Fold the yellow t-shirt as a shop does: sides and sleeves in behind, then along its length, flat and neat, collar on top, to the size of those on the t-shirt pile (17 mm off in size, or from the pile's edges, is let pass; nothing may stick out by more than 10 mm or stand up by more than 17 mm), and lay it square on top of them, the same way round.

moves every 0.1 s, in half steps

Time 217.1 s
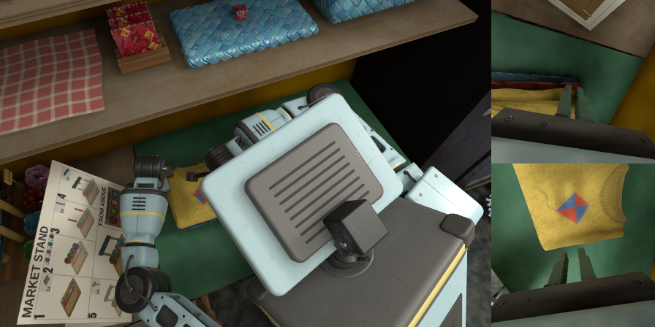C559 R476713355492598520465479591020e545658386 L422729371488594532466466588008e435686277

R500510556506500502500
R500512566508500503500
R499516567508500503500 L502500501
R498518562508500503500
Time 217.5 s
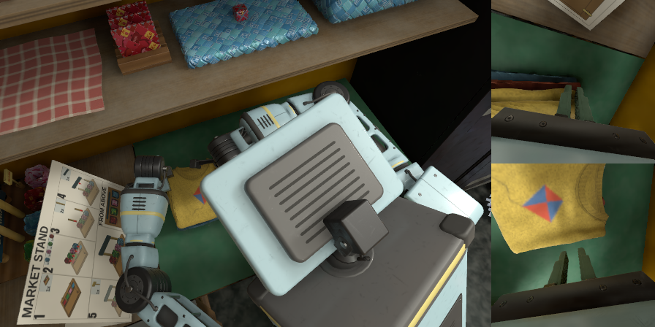C559 R475716369490596525466473590020e549659390 L422729371488594532466466588008e435686277

R496524558509500502500e517504511
R494528556509500502500
R495534549508500503500 L500500500
R497538540506500502500
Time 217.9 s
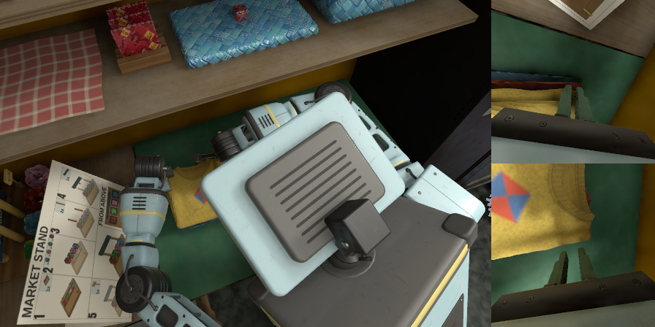C559 R474723380489595530466468588020e552662392 L422729371488594532466466588008e436685277

R495534529
R495532516503500502500
R497532508
R498532503
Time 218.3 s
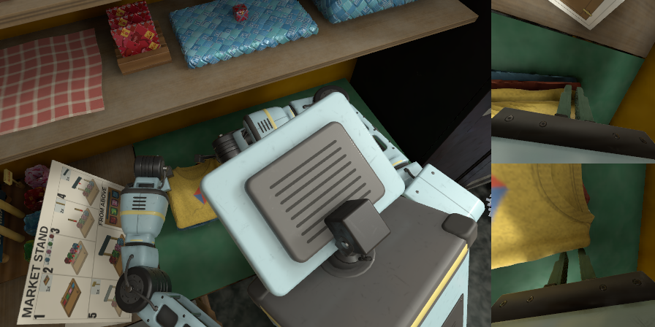C559 R473730383488594532467466588020e552666393 L422729371488594532466466588008e436685277

R498526503
R495520504
R494512501
R493504499 L500502500
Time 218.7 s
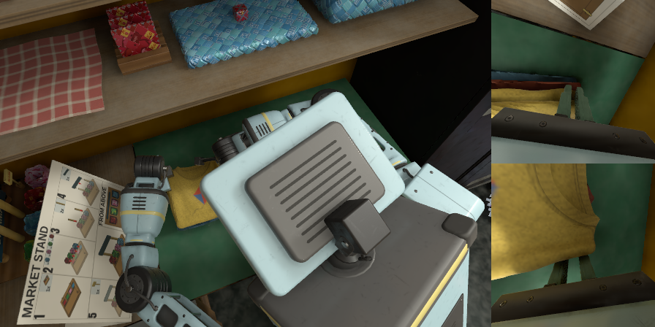C559 R472734384488594532467466588020e552669392 L422729371488594532466466588008e436685277

R490502500
R489502501
R489500501 L500502500
R489498501
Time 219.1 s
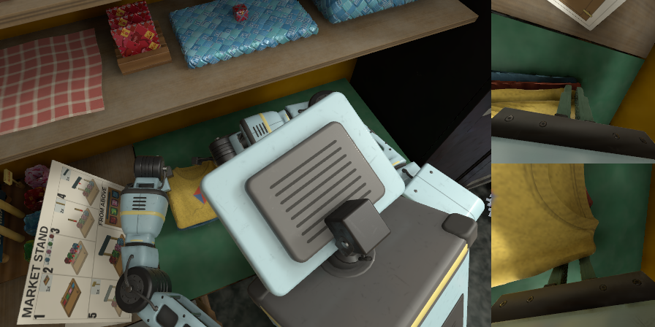C559 R470734384488594532467466588020e550669391 L422730371488594531466466588008e436686277

R489498501
R487498500
R488498499
R490500497
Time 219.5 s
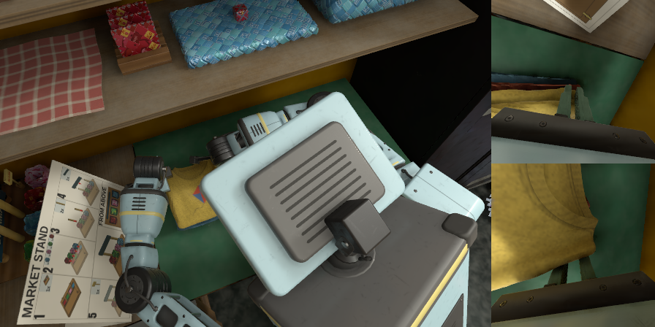C559 R469734385489594533467465588020e549669390 L421730370487594531466466588008e435685276

R491498495
R491498495
hold
hold
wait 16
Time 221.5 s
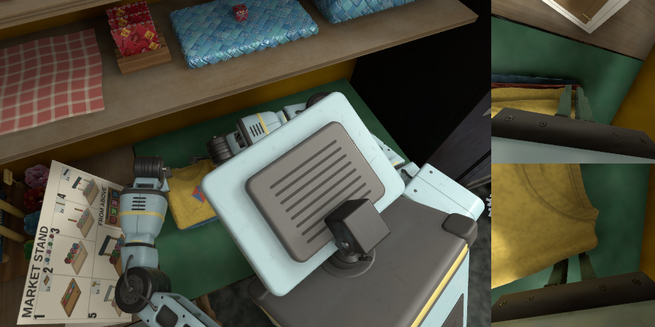C559 R468734386489594533467465588020e548670390 L421730370487594531466466588008e435685276

hold
hold
hold
hold
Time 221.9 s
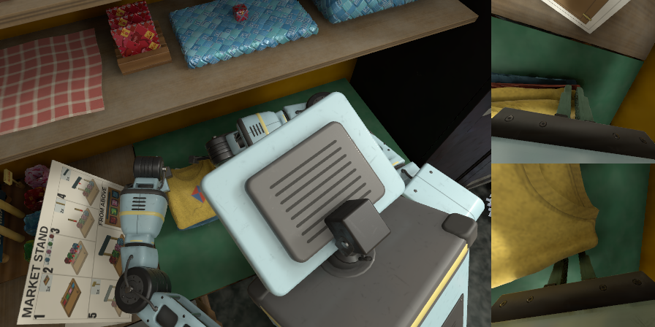C559 R468734386489594533467465588020e548670390 L421730370487594531466466588008e435685276

hold
hold
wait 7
L509500505
L505500504
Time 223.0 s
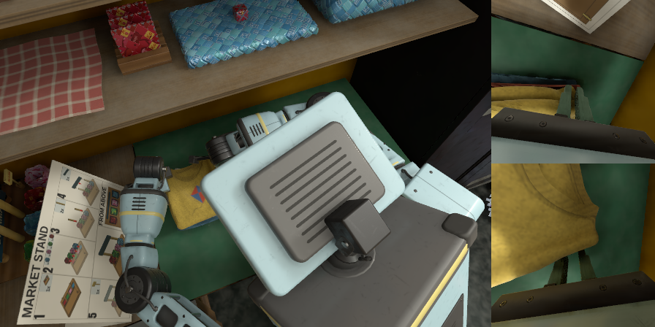C559 R468734386489594533467465588020e548670390 L421730370487594531466466588008e435685276

L502498501
L499498502
L497498500
R497500498 L500496500
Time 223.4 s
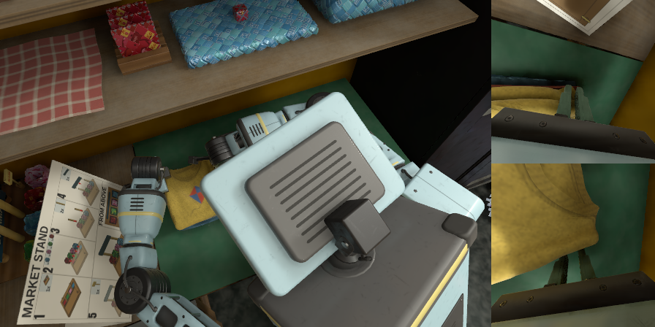C559 R468734385488594532467465588020e548670390 L420729370488594531466466588008e435685276

L500492500
L502488501
L502490501
L502494501
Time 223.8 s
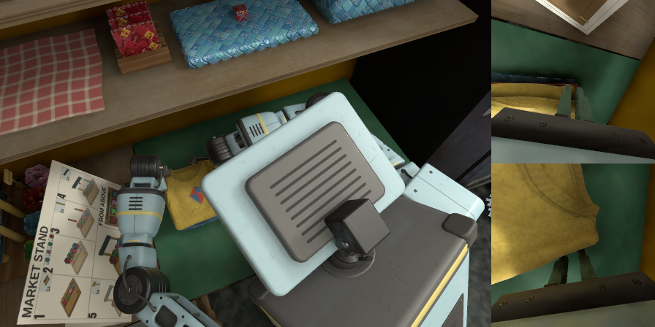C559 R467734385488594532467465588020e548670390 L420727370488594532466466588008e435684276

L504498501
L509500502
L510502503
L509504505
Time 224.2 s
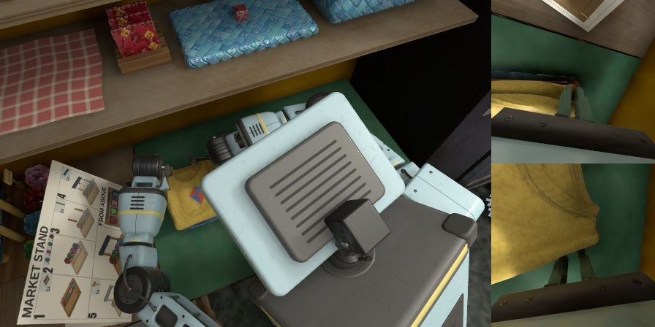C559 R467734385487594532467465588020e548670390 L422727371488594532466466588008e435684276

L508504503
L504506501
hold
L502504501
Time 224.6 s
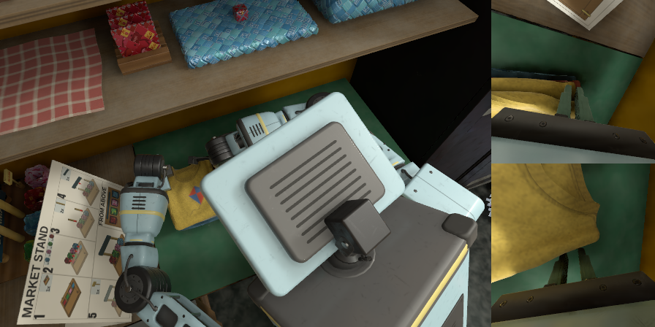C559 R467734385488594532467465588020e548670390 L422728371488594532466466588008e435685277

hold
hold
hold
hold
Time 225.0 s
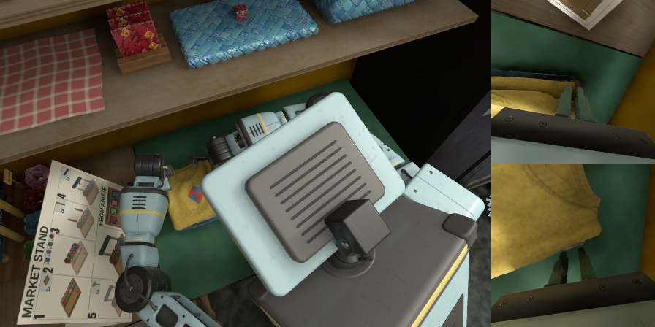C559 R468734385488594532467465588020e548670390 L422728371488594531466466588008e436685277

hold
hold
L503504502
hold
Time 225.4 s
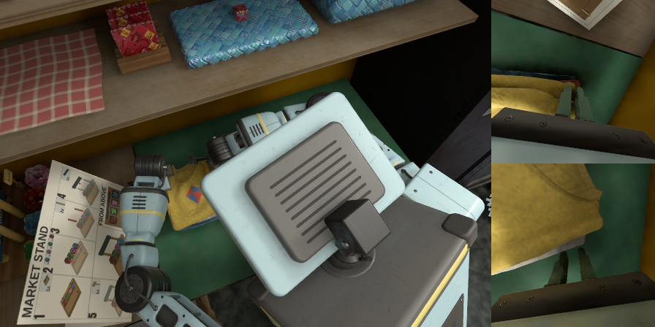C559 R468734385488594532467465588020e548670390 L422728371487594531466466588008e436685277

hold
hold
hold
hold
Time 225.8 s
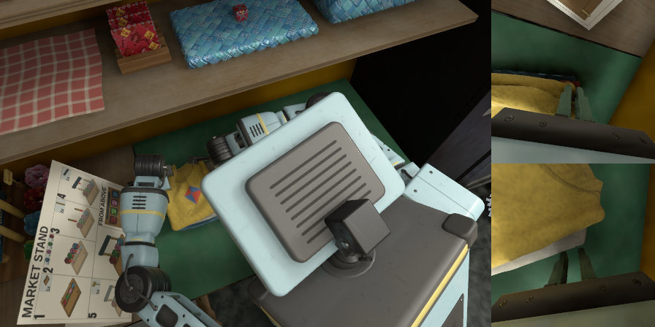C559 R468734385488594532467465588020e548670390 L422728371487594531466466588008e436685277

hold
hold
hold
hold
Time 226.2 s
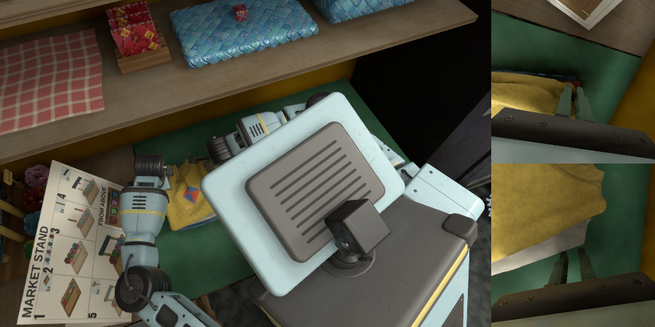C559 R468734385488594532467465588020e548670390 L422728371487594531466466588008e436685277

hold
hold
hold
hold
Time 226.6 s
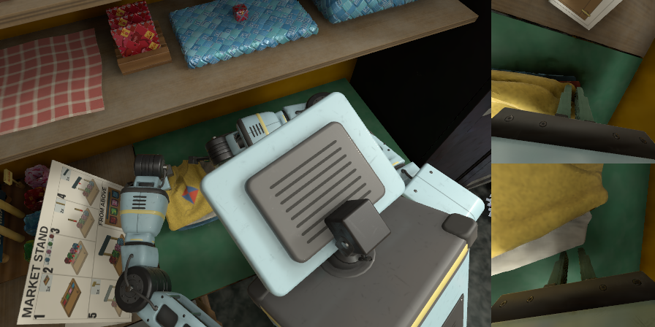C559 R468734385488594532467465588020e548670390 L422728371487594531466466588008e436685277

hold
hold
hold
hold
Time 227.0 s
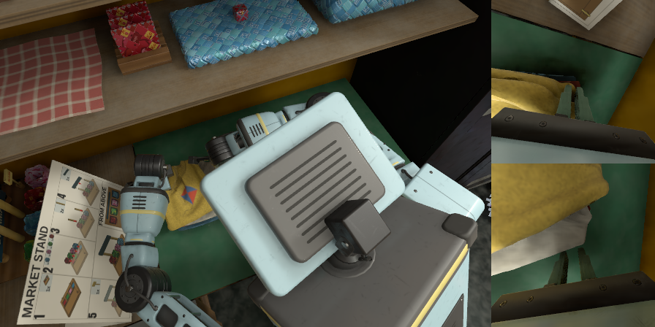C559 R468734385488594532467465588020e548670390 L422728371487594531466466588008e436685277

hold
hold
hold
hold
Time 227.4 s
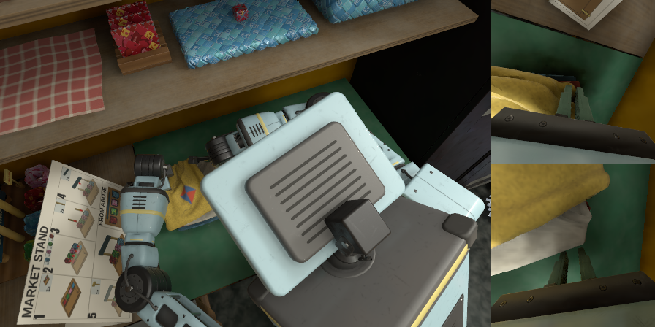C559 R468734385488594532467465588020e548670390 L422728371487594531466466588008e436685277

hold
hold
hold
hold
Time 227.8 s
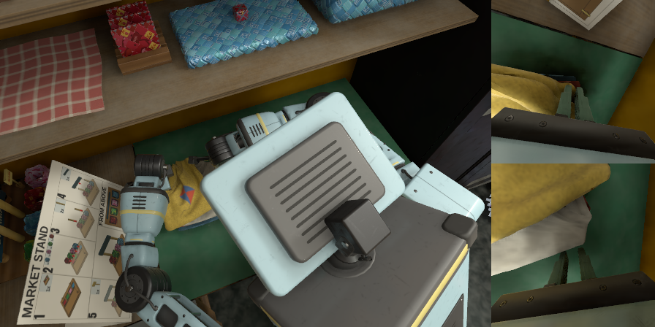C559 R468734385488594532467465588020e548670390 L422728371487594531466466588008e436685277

hold
hold
hold
hold
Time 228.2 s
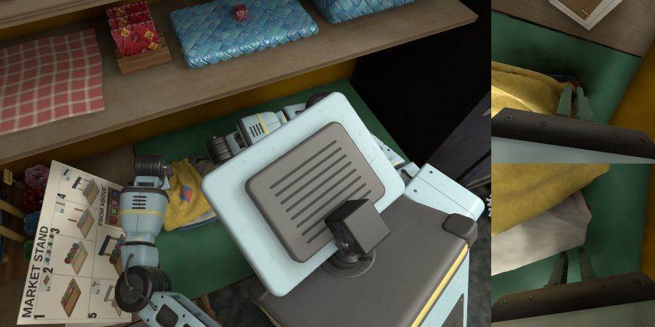C559 R468734385488594532467465588020e548670390 L422728371487594531466466588008e436685277

hold
hold
hold
hold
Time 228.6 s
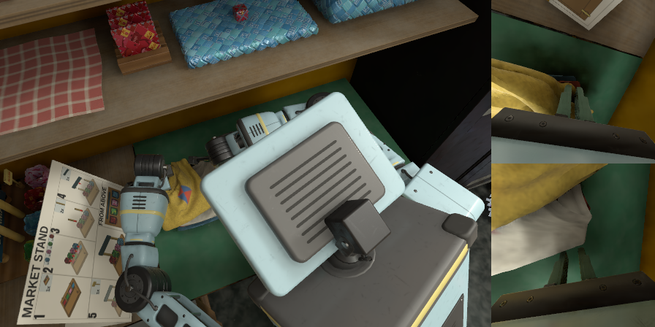C559 R468734385488594532467465588020e548670390 L422728371487594531466466588008e436685277

hold
hold
hold
hold
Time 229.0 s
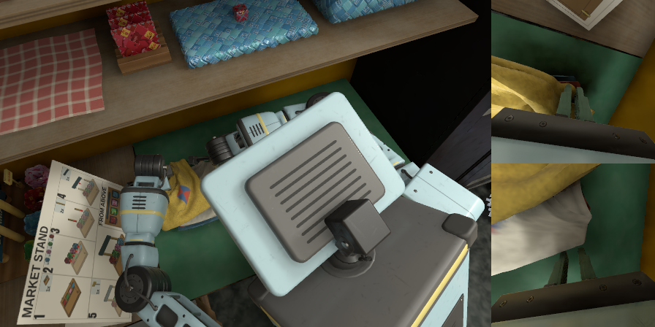C559 R468734385488594532467465588020e548670390 L422728371487594531466466588008e436685277

hold
hold
hold
hold
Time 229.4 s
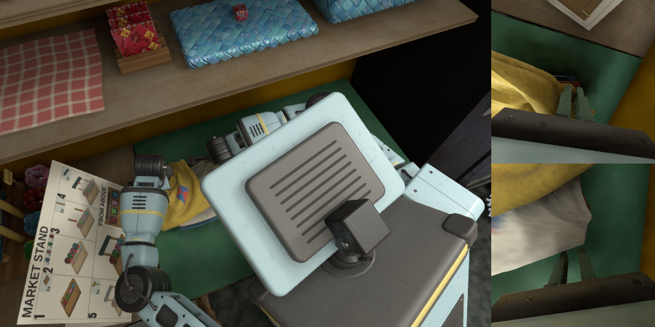C559 R468734385488594532467465588020e548670390 L422728371487594531466466588008e436685277

hold
hold
hold
hold
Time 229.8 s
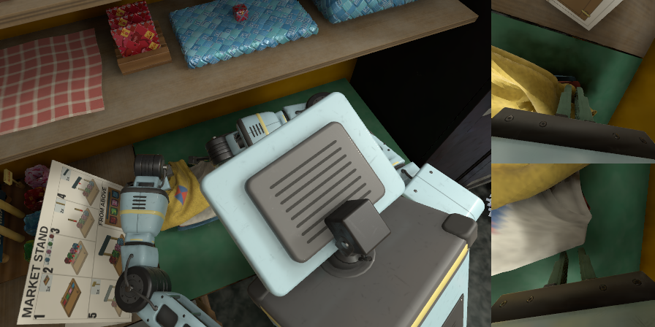C559 R468734385488594532467465588020e548670390 L422728371487594531466466588008e436685277

hold
hold
hold
hold
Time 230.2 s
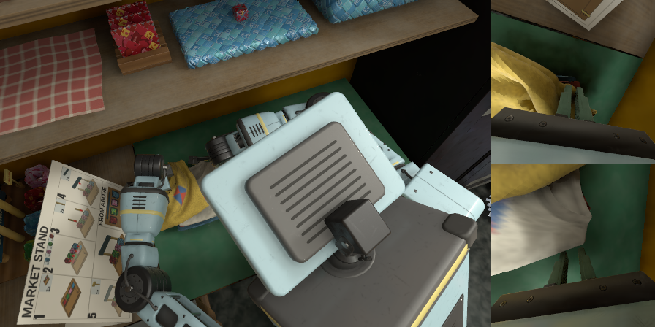C559 R468734385488594532467465588020e548670390 L422728371487594531466466588008e436685277

hold
hold
hold
hold
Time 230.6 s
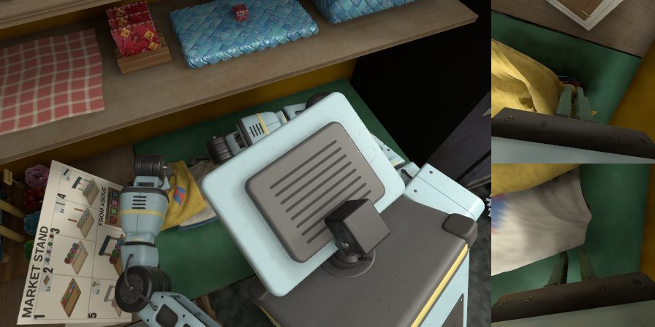C559 R468734385488594532467465588020e548670390 L422728371487594531466466588008e436685277

hold
hold
hold
hold
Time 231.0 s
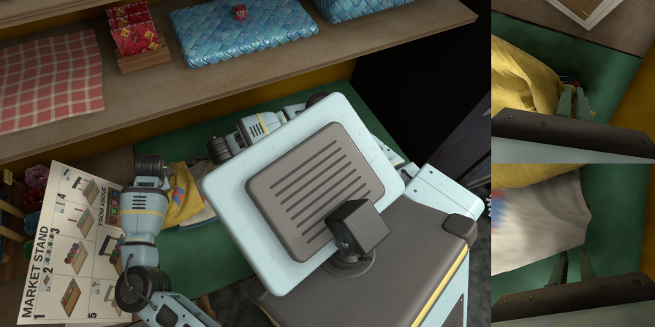C559 R468734385488594532467465588020e548670390 L422728371487594531466466588008e436685277

hold
hold
hold
hold
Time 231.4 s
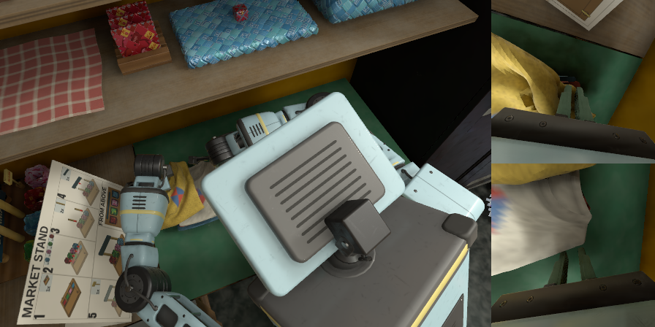C559 R468734385488594532467465588020e548670390 L422728371487594531466466588008e436685277

hold
hold
hold
hold
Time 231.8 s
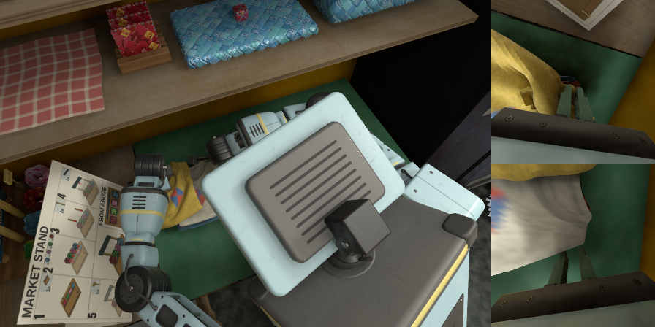C559 R468734385488594532467465588020e548670390 L422728371487594531466466588008e436685277

hold
hold
hold
hold
